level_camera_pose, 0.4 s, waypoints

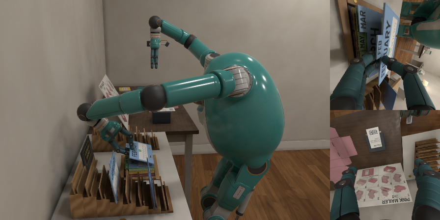R -57 209 1658, -1 100 0, -2 0 -100, 126, tips 0 -75 146, 12 74 147, -12 74 147. L -135 480 1081, 71 69 13, 68 -72 12, 0, tips 0 1 142, 12 -13 149, -12 -13 149. Base. Camera 576, 0 28 96, 100 -1 0
R486552665499600500498500400126t500500500i500500500m500500500 L466620520571569513568428512000t500500500i500500500m500500500 B500500500

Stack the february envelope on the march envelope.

R486552665500600500497500400126 L466621520572569512568427511001t500491495i500514494m500512495
